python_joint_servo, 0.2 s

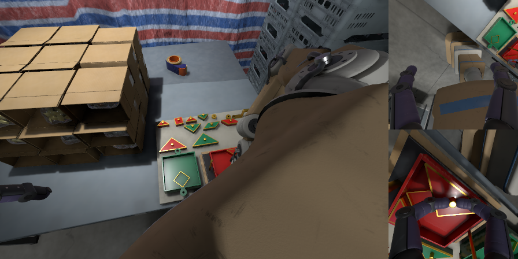R joints 45 63 -121 132 -31 -58 42, 77 -319 55, 0 0 -100, 1 100 0, 8, tips 0 -13 129, 0 11 130. L joints 134 18 -84 120 -84 45 -73, 254 128 481, 0 0 -100, 0 -100 0, 126, tips 0 75 146, 0 -74 147. Torso joints 600. Base. Head -48 56. Camera 63 -55 708, 37 -42 -83, -74 -67 0
right.servo_j([0.780, 1.092, -2.106, 2.299, -0.539, -1.013, 0.725])
right.gripper.move(0.008)
right.move_thumb(0.000, -0.013, 0.129)
right.move_index(0.000, 0.011, 0.130)
left.servo_j([2.331, 0.312, -1.462, 2.096, -1.460, 0.786, -1.270])
left.gripper.move(0.126)
left.move_thumb(0.000, 0.075, 0.146)
left.move_index(0.000, -0.074, 0.147)
torso.move(0.600)
base.move(0.000, 0.000, 0.000)
head.move(-0.839, 0.977)

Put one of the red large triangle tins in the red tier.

right.servo_j([0.781, 1.091, -2.105, 2.298, -0.539, -1.012, 0.725])
right.gripper.move(0.000)
right.move_thumb(0.000, -0.011, 0.128)
right.move_index(0.000, 0.008, 0.128)
